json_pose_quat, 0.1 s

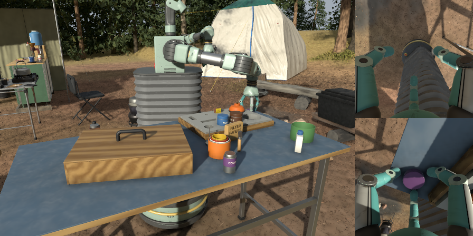R 506 -115 16, 0 0 -100, -93 -37 0, 59, tips 0 -38 146, 33 19 147, -32 19 147. L 303 386 240, 0 0 -100, 96 -28 0, 85, tips 0 51 147, 44 -26 146, -44 -25 147. Base. Camera 58 -1594 462, 0 95 -32, 100 0 -2
{"right": {"position": [0.506, -0.115, 0.016], "rotation": [0.001, 0.827, -0.563, -0.001], "gripper": 0.059, "thumb": [0.000, -0.038, 0.146], "index": [0.033, 0.019, 0.147], "middle": [-0.032, 0.019, 0.147]}, "left": {"position": [0.303, 0.386, 0.240], "rotation": [0.001, -0.801, -0.599, -0.002], "gripper": 0.085, "thumb": [0.000, 0.051, 0.147], "index": [0.044, -0.026, 0.146], "middle": [-0.044, -0.025, 0.147]}, "base": [0.000, 0.000, 0.000]}

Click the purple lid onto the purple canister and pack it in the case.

{"right": {"gripper": 0.050, "thumb": [0.000, -0.034, 0.146], "index": [0.029, 0.016, 0.147], "middle": [-0.028, 0.016, 0.147]}, "left": {"position": [0.304, 0.387, 0.240], "gripper": 0.086}}
